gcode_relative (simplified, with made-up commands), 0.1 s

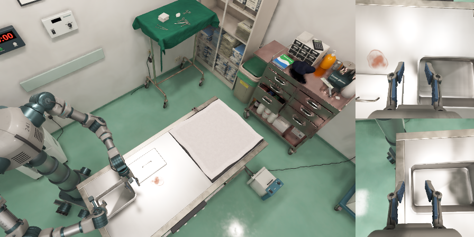R 402 -113 99, -48 33 -82, 57 82 -1, 50. L 558 52 104, 47 -32 -82, -58 -82 -1, 50. Base. Camera 907 -219 1453, -15 52 -84, 96 29 2

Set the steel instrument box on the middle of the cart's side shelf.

T1 G91 G1 X-4.8 Y-1.0 Z-10.0
T2 G91 G1 X-4.8 Y-0.7 Z-10.2
